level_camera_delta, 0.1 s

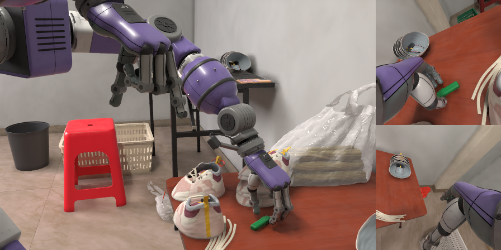R -58 115 486, 0 100 0, 84 0 -55, 72, tips 15 -12 123, 16 105 124, 6 43 75, -10 40 66. L 175 419 709, 0 100 0, -69 0 72, 32, tips 15 -23 124, 24 -70 125, 6 -70 125, -10 -40 66. Camera 444, 0 29 96, 100 0 0

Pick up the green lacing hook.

R500500500t500500500i500500500m500500500r500500500 L500505500500500500501t500500500i500500500r500500500
